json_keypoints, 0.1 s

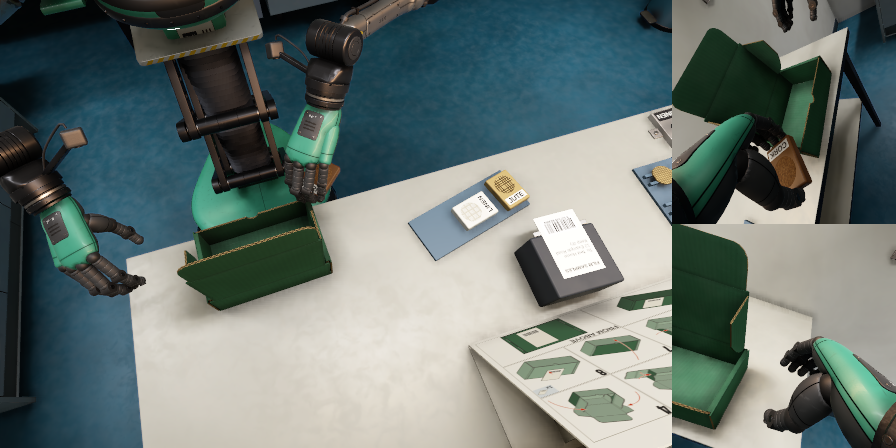R 554 -169 974, 14 39 -91, 99 -5 13, 63, tips 15 8 124, 21 86 125, 4 85 126, -13 86 121, -28 89 109. L 485 148 970, 9 9 -99, -69 73 1, 70, tips 15 -5 124, 21 -90 125, 4 -90 126, -12 -89 122, -28 -88 109. Base. Camera 844 94 1565, -39 10 -92, 29 96 -2
{"right": {"points": [536.4, -216.5, 1083.5, 512.8, -167.3, 968.9, 594.6, -171.6, 980.0], "thumb": [14.9, 8.1, 124.4], "index": [21.3, 86.1, 125.5], "middle": [3.8, 85.4, 125.6], "ring": [-12.7, 85.9, 121.3], "little": [-27.6, 88.8, 109.2]}, "left": {"points": [474.5, 137.1, 1089.3, 454.5, 181.0, 970.6, 516.4, 115.7, 970.1], "thumb": [14.9, -5.3, 124.2], "index": [21.2, -90.2, 125.5], "middle": [3.8, -90.4, 125.5], "ring": [-12.0, -89.1, 121.6], "little": [-27.5, -88.0, 109.3]}, "base": [0.0, 0.0, 0.000]}

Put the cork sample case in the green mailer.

{"right": {"points": [536.7, -216.9, 1083.2, 513.1, -167.5, 968.7, 594.8, -171.8, 979.8], "thumb": [15.4, 7.9, 125.1], "index": [21.3, 86.3, 125.5], "middle": [3.9, 85.6, 125.7], "ring": [-12.6, 86.1, 121.3], "little": [-27.7, 87.9, 109.2]}, "left": {"points": [480.2, 86.4, 1088.0, 469.8, 126.4, 969.2, 514.9, 66.4, 968.8], "thumb": [15.4, -18.4, 124.4], "index": [20.9, -84.2, 125.7], "middle": [3.8, -85.5, 125.3], "ring": [-12.6, -87.8, 121.7], "little": [-27.6, -88.0, 109.3]}}
